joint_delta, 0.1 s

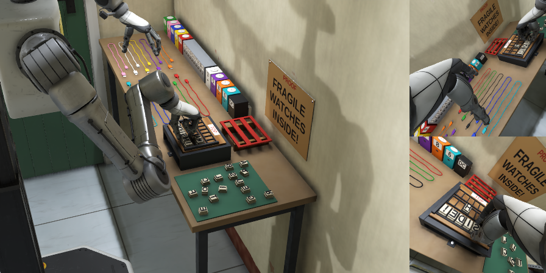R joints 27 18 -64 118 0 -101 73, 475 0 81, -8 0 -100, 100 0 -8, 10, tips 16 32 134, 16 68 135, 7 48 67, -11 47 60. L joints 12 105 -32 127 -102 29 -161, 424 359 238, 0 0 -100, -91 42 0, 104, tips 9 10 133, 25 -112 135, 6 -113 135, -11 -113 131. Torso joints 819. Base. Camera 38 -1388 1048, 29 78 -56, 94 -34 0

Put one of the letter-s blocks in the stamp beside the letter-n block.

R500500501497502502500498t500500501i500500501m500500500r500500500 L500500500500501500500500 B500500500
